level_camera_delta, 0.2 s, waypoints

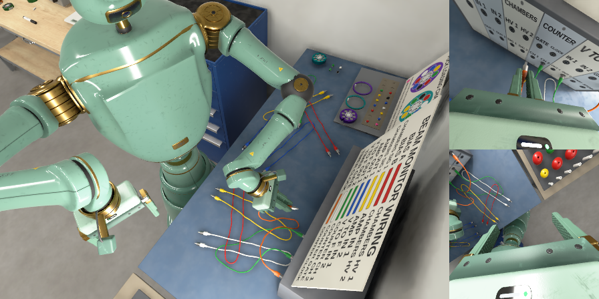R -273 587 216, 0 100 0, -83 0 -55, 110. L 96 854 359, 65 74 -16, -25 1 -97, 11. Base. Camera 993, -9 82 56, 99 11 0

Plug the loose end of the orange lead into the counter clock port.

R500500500 L497495481500519500489 B500500500
